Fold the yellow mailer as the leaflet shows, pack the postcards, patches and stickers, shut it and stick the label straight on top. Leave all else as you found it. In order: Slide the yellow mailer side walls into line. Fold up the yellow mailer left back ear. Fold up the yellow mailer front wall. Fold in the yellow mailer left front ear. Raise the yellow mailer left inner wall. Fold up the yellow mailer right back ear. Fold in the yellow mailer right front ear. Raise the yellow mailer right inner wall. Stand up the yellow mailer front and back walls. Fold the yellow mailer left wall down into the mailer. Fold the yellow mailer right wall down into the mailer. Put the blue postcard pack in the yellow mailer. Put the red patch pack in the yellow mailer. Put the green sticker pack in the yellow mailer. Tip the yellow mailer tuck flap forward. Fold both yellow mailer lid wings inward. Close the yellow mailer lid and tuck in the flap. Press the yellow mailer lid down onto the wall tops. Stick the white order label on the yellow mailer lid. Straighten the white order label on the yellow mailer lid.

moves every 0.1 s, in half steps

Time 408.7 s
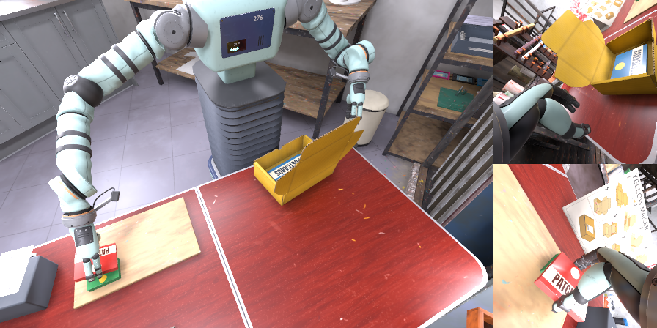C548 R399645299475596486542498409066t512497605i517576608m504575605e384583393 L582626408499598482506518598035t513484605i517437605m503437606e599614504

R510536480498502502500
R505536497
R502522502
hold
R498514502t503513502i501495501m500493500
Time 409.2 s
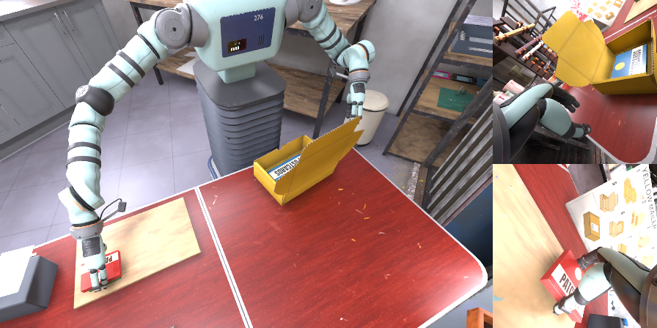C548 R402652295474595485541496409066t510496605i517576607m504574605e389588391 L583626408499598482506518598035t513484605i517437605m503437606e599614505

Rt503512502i501496501
Rt504513502i500494501
Rt504514502i500492501
Rt504515502i500491501
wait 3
R499504504
R503472507t505515502i500495500m500493499
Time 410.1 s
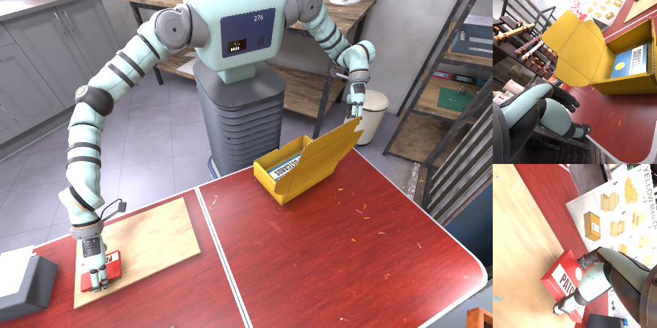C548 R402652295474595485541497409066t510496604i517576607m503574605e389588391 L583626408499598482506518598035t513484605i517437605m503437606e599614504

R510436510
R521416517
R530424523
R521456517t499514502
R509482506
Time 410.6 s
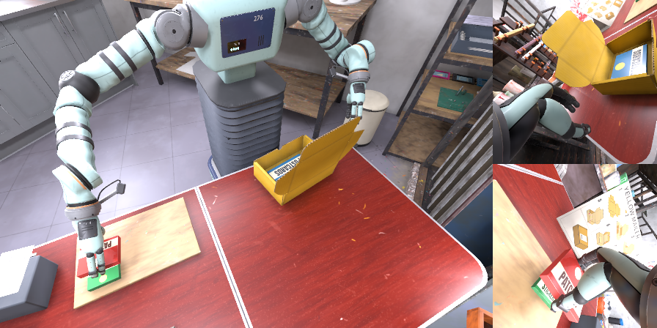C548 R406637299474595485541497409066t514497605i517576607m503574605e382579393 L582625408499598482506518598035t513484605i517437605m503437606e600614505

Rt498514501i501494501
R500496502
R505496507t497513501
R540494525500496500500
R577492543500494500500
